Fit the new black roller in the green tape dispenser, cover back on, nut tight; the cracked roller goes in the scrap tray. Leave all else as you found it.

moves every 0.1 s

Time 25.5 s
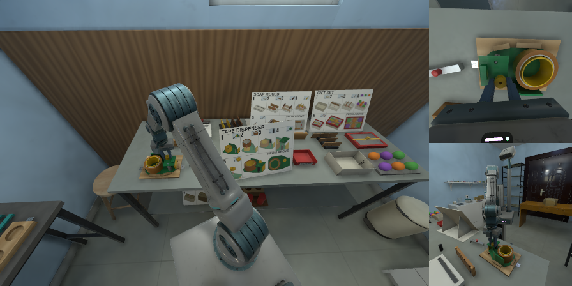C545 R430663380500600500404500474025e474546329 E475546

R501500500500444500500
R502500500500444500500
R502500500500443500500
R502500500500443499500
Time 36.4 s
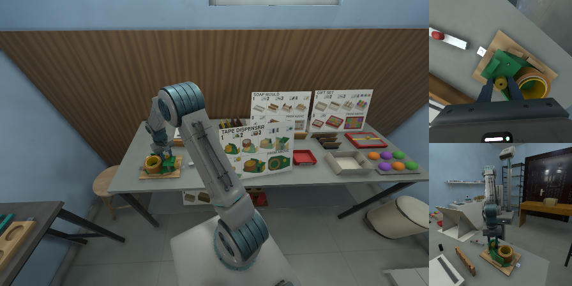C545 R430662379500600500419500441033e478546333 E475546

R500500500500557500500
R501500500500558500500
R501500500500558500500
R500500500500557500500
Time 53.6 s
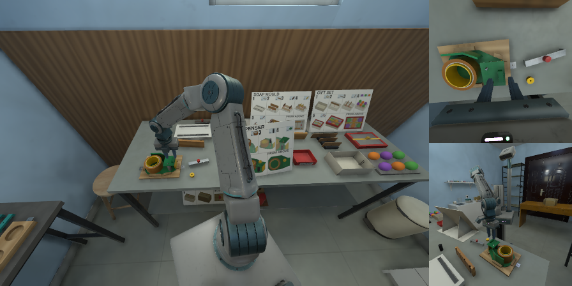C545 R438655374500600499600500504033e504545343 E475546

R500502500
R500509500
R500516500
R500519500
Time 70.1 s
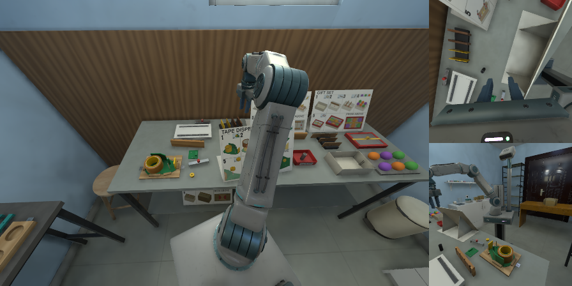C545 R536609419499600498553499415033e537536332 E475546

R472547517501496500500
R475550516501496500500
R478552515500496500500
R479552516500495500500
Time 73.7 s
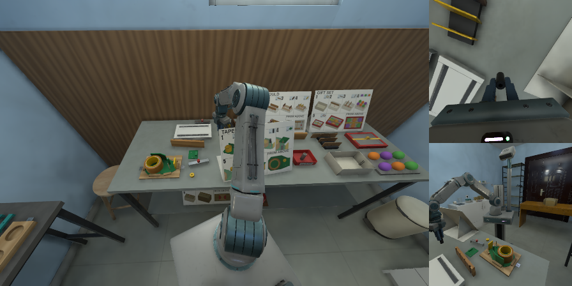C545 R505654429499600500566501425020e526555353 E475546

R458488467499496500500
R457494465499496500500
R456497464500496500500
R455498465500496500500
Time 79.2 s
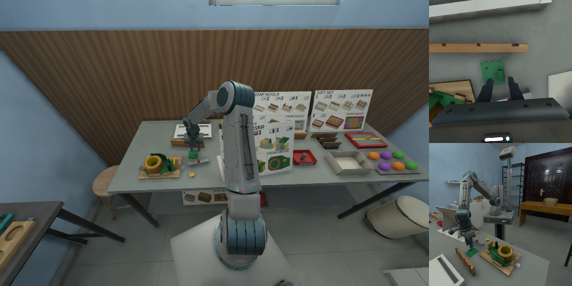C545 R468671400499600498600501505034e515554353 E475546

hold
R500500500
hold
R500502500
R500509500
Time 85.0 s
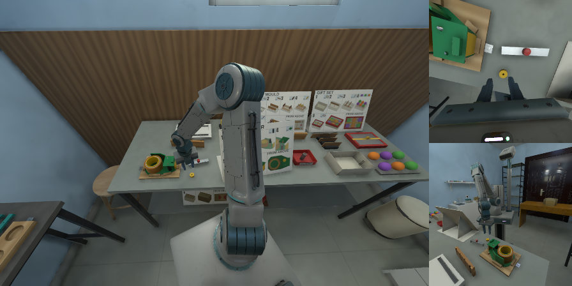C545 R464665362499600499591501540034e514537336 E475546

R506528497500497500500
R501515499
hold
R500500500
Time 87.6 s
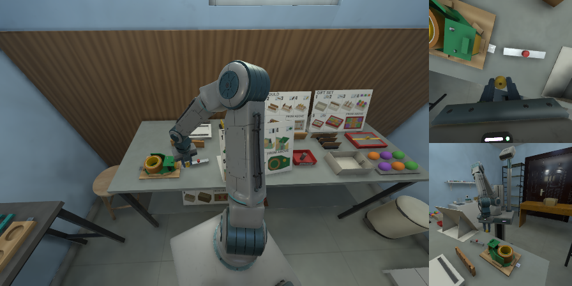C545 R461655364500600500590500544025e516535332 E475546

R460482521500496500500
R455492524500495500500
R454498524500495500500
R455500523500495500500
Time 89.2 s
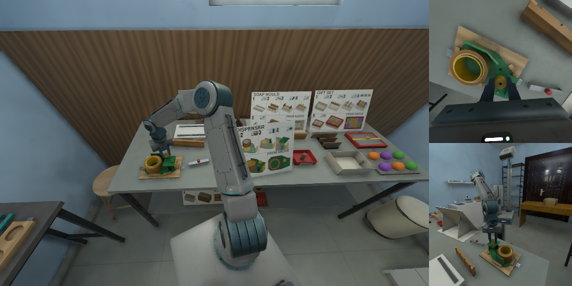C545 R430658379500600499584501554025e498552348 E475546

R501513500
R500510500
hold
R500501500
hold
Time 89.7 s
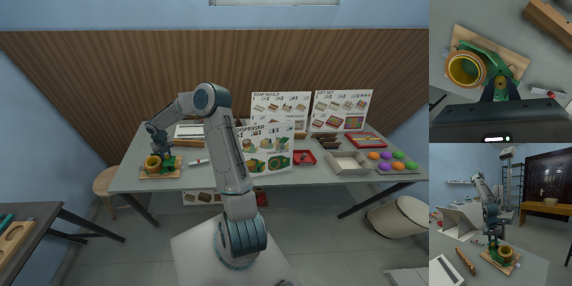C545 R430662379499600499584501554025e497553349 E475546

hold
R500501500500510500500
R500501500500529500500
R500501500500544500500
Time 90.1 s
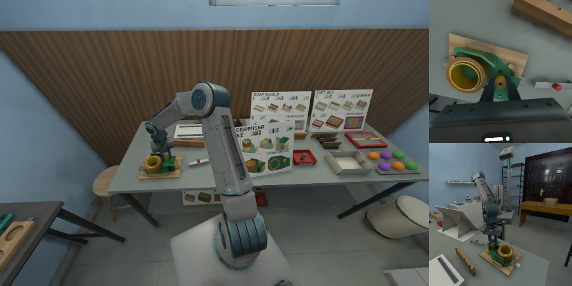C545 R430662379499600499595501530025e496553348 E475546

R500500500500550500500
R500501500500551500500
R500501499500550500500
R500501499500550500500
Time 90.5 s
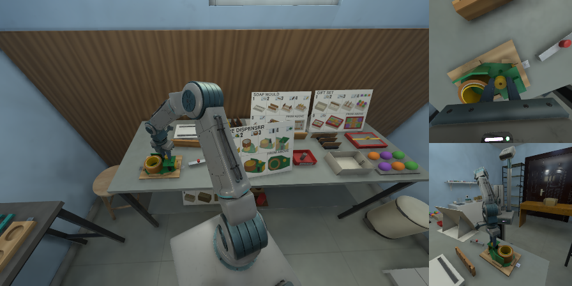C545 R430662379499600500592500460025e491549343 E475546

R500501499499550500500
R500501500499550500500
R500501499500550500500
R500501499500550500500
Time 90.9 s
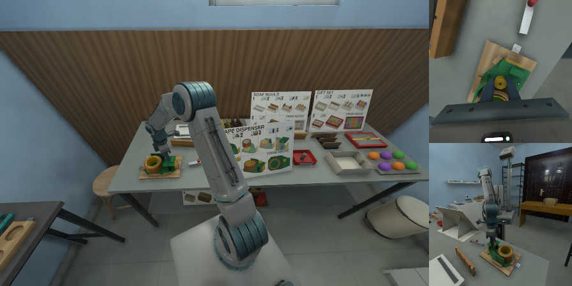C545 R430662379500600500543500410025e485547339 E475546

R499501499499550500500
R499501499499550500500
R499501499499550500500
R500501499499550500500
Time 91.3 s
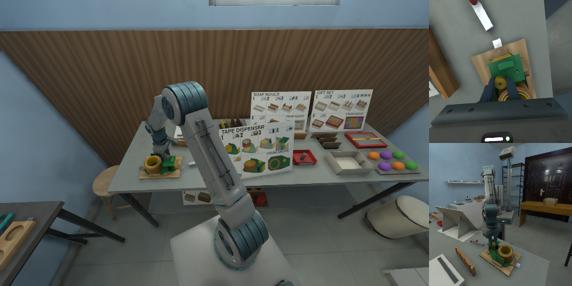C545 R430662379500600499473499404025e480546334 E475546

R500501499499550500500
R500501499499550500500
R499501499499550500500
R499501499499550500500
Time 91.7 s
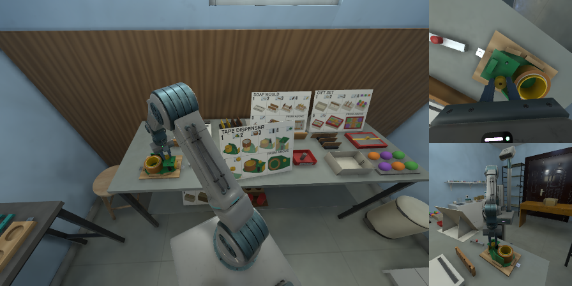C545 R430662379500600500416500445025e475546329 E475546

R499501499499550500500
R500501499499550500500
R500501499499550500500
R500502499499550500500
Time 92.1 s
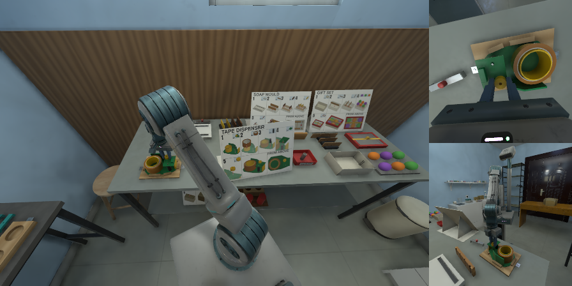C545 R430662379500600499401500513025e470546325 E475546

R500502499499550500500
R500501499499550500500
R500502499500550500500
R500502499500550500500
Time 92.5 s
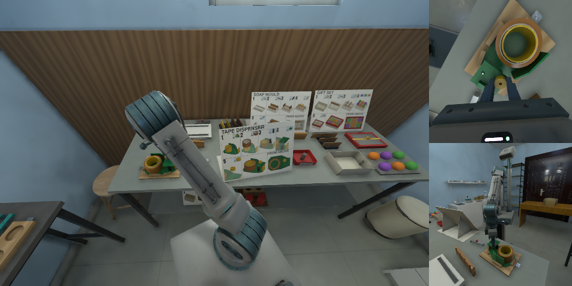C545 R430662379500600500434500575025e464547320 E475546

R500502498499550500500
R500501498499550500500
R500501498499549500500
R500501498499549500500
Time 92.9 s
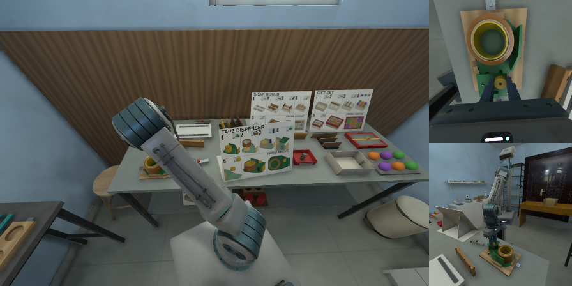C545 R430662379499600500499500600025e459549316 E475546

R500502498499550500500
R500502498499543500500
R500502498499524500500
R500502498499508500500
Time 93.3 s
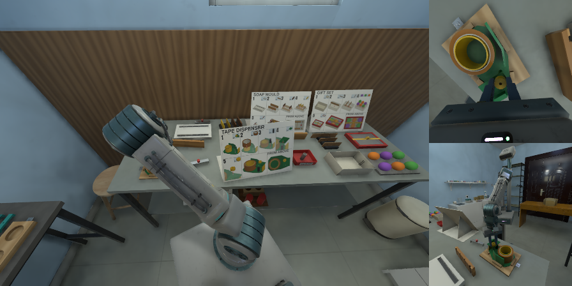C545 R430662379499600500546500589025e455551312 E475546

hold
hold
R500500500500500500510
R500500500500500500508
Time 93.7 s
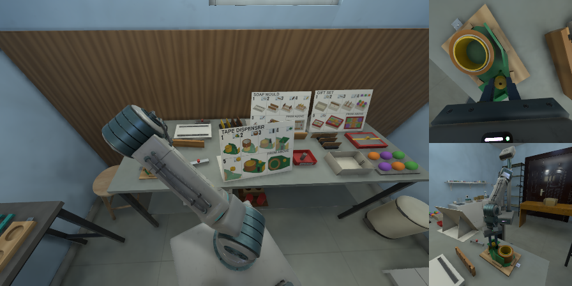C545 R430662380499600500547500588035e455552312 E475546

hold
hold
R500500500499491500500
R500500499499471500500
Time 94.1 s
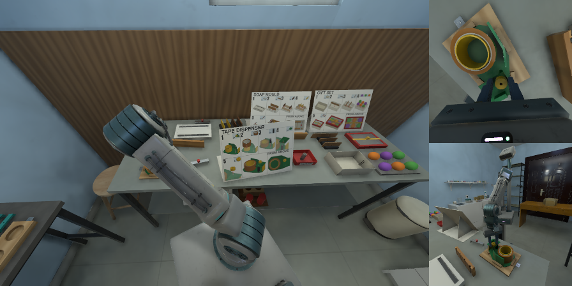C545 R430662379499600499539501592033e455552313 E475546

R500501499500453500500
R501500499500446500500
R500500500500445500500
R500500501500445501500
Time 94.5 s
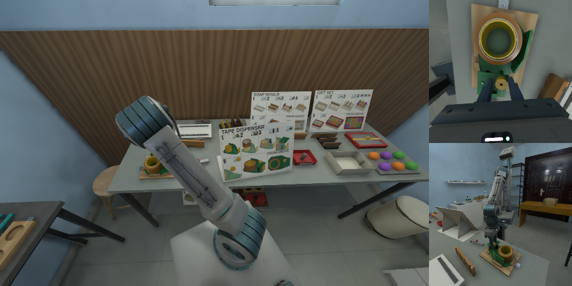C545 R430662379500600499464501593033e460549317 E475546

R500500500500445501500
R501500499500445500500
R500499500500445500500
R500499500500445501500
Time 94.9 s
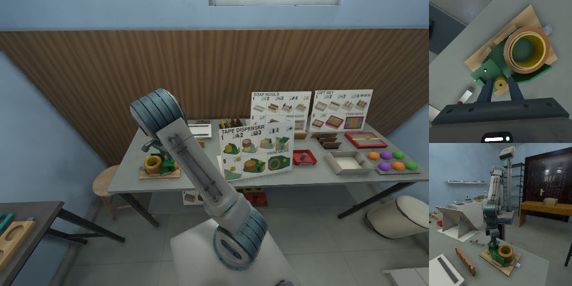C545 R430662379500600499409500540033e466547322 E475546

R500500501500445501500
R501500500500445500500
R500500500500445500500
R500500500500446500500
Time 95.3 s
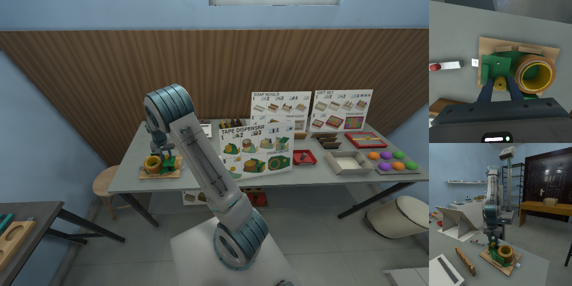C545 R430662379500600499407499464033e472546327 E475546

R500500500500446501500
R500500500500445501500
R500500500501445500500
R500500500501445500500
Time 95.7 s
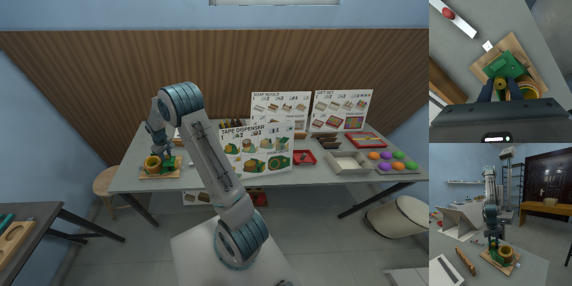C545 R429662379500600500460499409033e478546332 E475546

R500500500500445500500
R501500501500445500500
R501500500500446500500
R500500499500446500500
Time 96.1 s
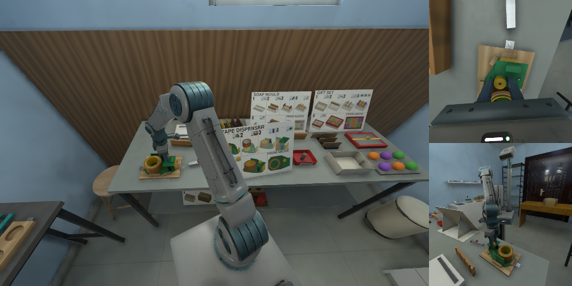C545 R430662379500600499536499407033e484547338 E475546

R500500500500445500500
R500500501500445500500
R500500500500453500500
R500500499500473500500
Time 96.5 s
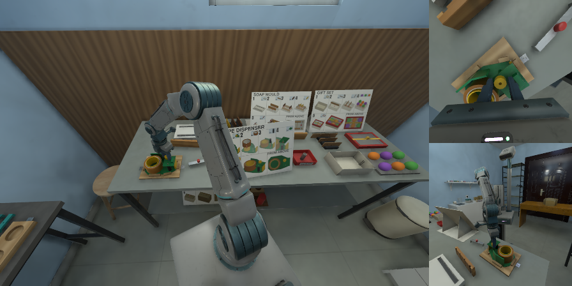C545 R429662379500600499588500452033e489549343 E475546

hold
R500500500
R500500500500501501467
hold
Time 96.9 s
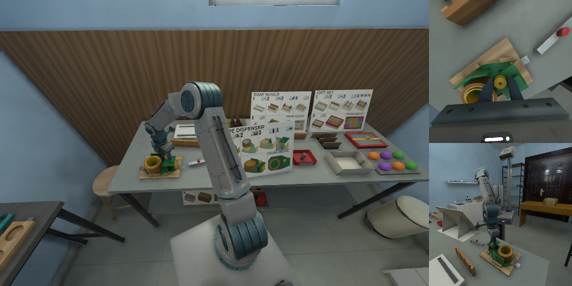C545 R429662379499600499589500454026e490549343 E475546

hold
hold
R500500500500501500500
R500500500500518500500
R500500500500539500500
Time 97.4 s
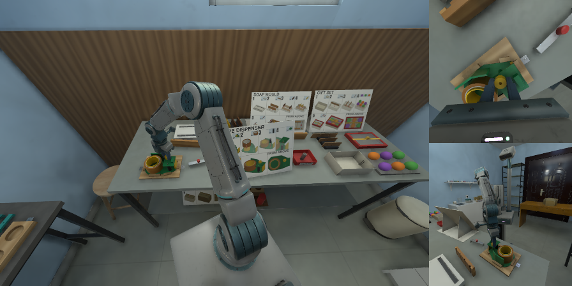C545 R429662379499600499585500447025e489549342 E475546

R500500500500551500500
R500500500500554500500
R501500499499555500500
R501500499499555500500
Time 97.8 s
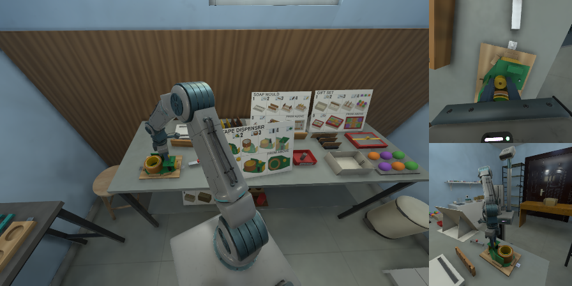C545 R429662379499600499525500403025e484547337 E475546

R501500499499555500500
R501500498499555500500
R501500498499555500500
R501500498499555500500
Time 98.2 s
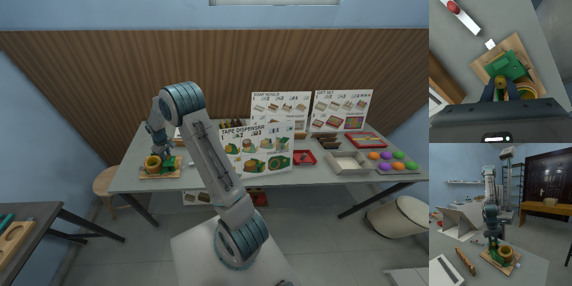C545 R430662379499600500449500414025e478546332 E475546

R500500498498555500500
R500500498498555500500
R500500497498555500500
R500500497499555500500
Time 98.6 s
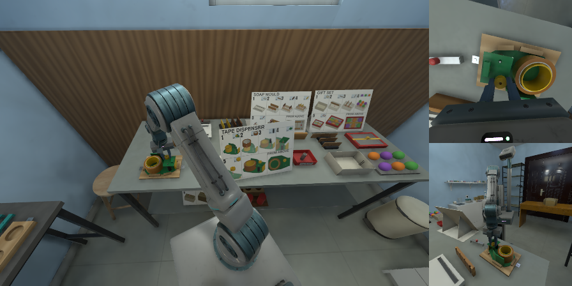C545 R430662379500600500403500475025e472546327 E475546

R500500497499555500500
R500500498498555500500
R500501498498555500500
R499501498499554500500
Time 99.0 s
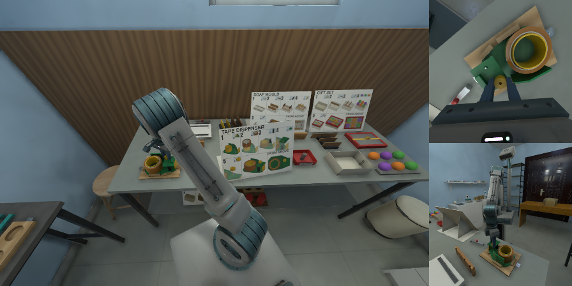C545 R430662379500600500414500551025e466547322 E475546

R499500497499554500500
R499500497499555500500
R499500498499555500500
R499501498499555500500
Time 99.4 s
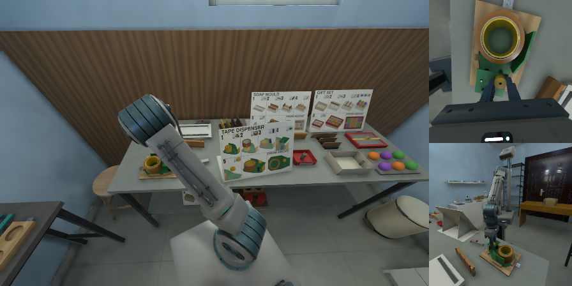C545 R430662379499600500475500597025e461549317 E475546

R499501498499555500500
R499500498499553500500
R498500498499537500500
R498500499499516500510
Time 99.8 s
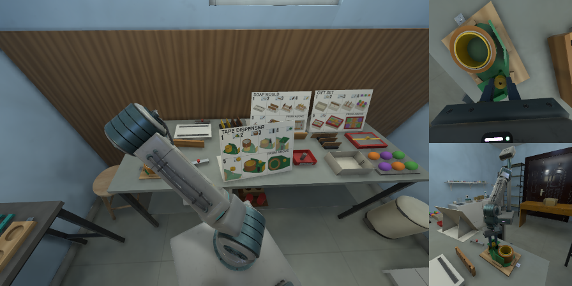C545 R430662379500600500543500590025e455551313 E475546

R499500499499503500508
R499500499
hold
hold
hold
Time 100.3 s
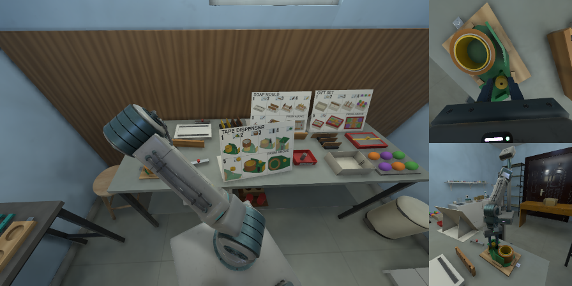C545 R430662379500600499546501589033e455552313 E475546

hold
hold
R501500501500479500500
R501499501500457500500
R501499501500446501500
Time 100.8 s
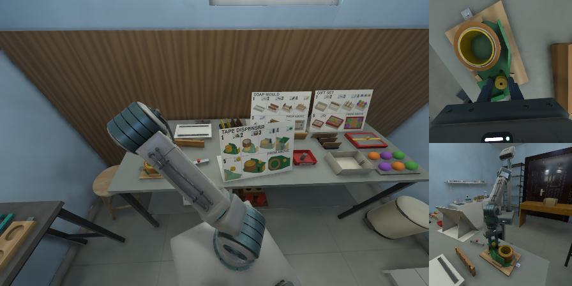C545 R430662379500600499518501598033e457550315 E475546

R500499500500445501500
R500500500500445501500
R500500500500445500500
R500500500500445500500
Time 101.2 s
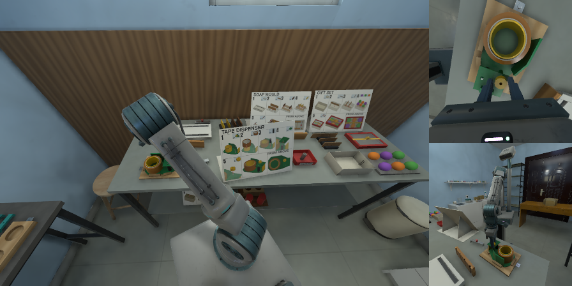C545 R430662379500600499443501582033e463548320 E475546

R500500500500445501500
R500499500500445501500
R501500500501445500500
R500500500501445500500
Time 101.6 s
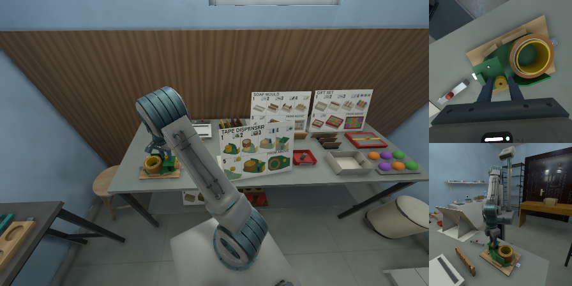C545 R430662379500600499402500518033e469546325 E475546

R500500500500445500500
R500499501500445500500
R500500500500446500500
R500500500500446500500
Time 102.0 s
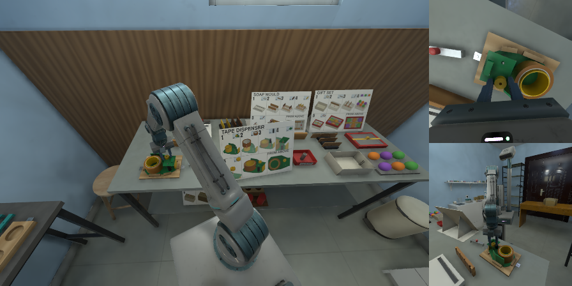C545 R430662379500600500418500443033e475546330 E475546

R501500500500445500500
R500500500500445501500
R500500500500445500500
R500500500500445500500
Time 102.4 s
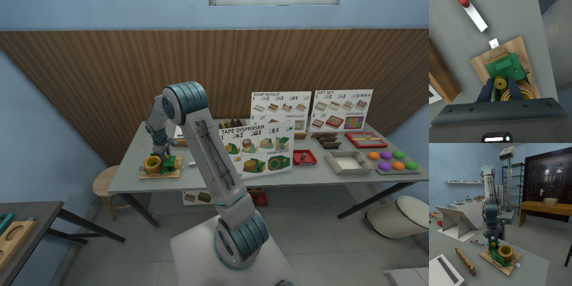C545 R430662379499600499482499402033e481546335 E475546

R500500500500445500500
R501500500500446500500
R501500500500446500500
R500500500500445500500
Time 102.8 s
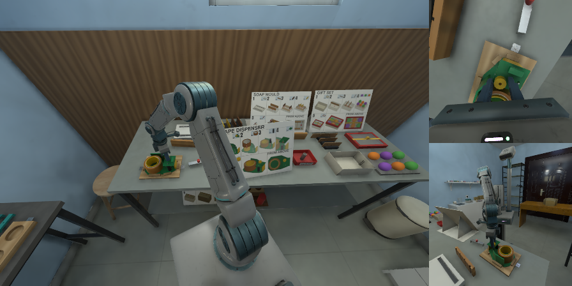C545 R430662379500600499556499417033e487548340 E475546

R500500500500448500500
R500500500500467500500
R500500500500487501500
hold
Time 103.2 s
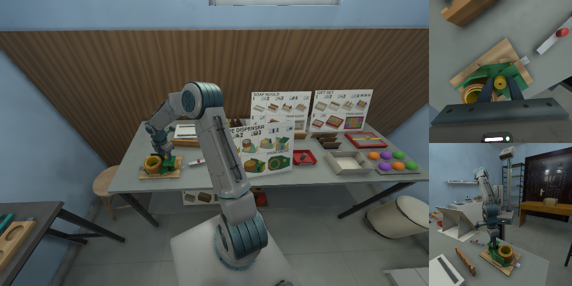C545 R430662379500600499589500455033e491550343 E475546

hold
hold
R500500500500500500467
hold
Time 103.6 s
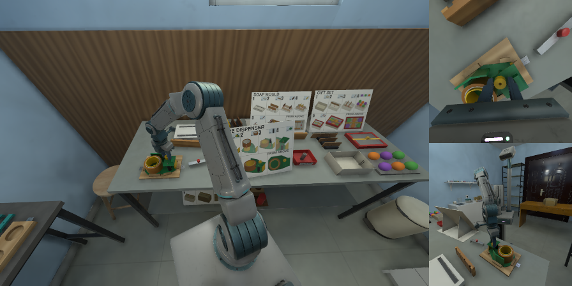C545 R430662379499600499589500455026e491550344 E475546

hold
hold
R500500499500512500500
R500500499500533499500
